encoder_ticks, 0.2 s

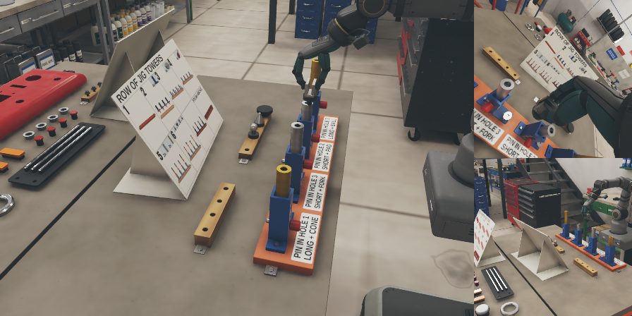R joints -94 17 -90 90 14 53 5, 503 125 1146, 0 0 -100, 100 0 0, 17, tips 12 24 104, 17 53 105, 3 54 105. Torso joints 531. Base. Camera 419 1027 1521, 23 -81 -54, -96 -27 0
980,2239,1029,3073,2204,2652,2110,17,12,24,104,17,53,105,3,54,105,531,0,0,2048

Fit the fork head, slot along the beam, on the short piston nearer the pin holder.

1069,2325,1139,2974,2251,2695,2174,2,14,39,99,17,42,102,3,48,103,531,0,0,2048
